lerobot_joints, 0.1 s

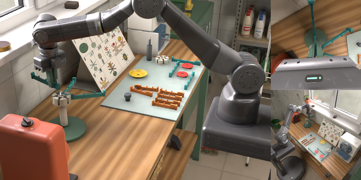R joints -22 60 41 0 80 40, 728 197 190, 0 -1 -100, -31 -95 0, 5. Torso joints 537. Base. Camera 2 1255 859, 31 -82 -49, -94 -35 1
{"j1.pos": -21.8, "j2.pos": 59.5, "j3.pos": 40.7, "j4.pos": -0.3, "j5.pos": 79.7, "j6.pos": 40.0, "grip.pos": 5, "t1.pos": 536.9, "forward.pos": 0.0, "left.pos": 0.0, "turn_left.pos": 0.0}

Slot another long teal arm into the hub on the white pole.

{"j1.pos": -22.1, "j2.pos": 60.0, "j3.pos": 40.2, "j4.pos": -0.2, "j5.pos": 79.5, "j6.pos": 40.1, "grip.pos": 0, "t1.pos": 536.9, "forward.pos": 0.0, "left.pos": -0.1, "turn_left.pos": 0.0}
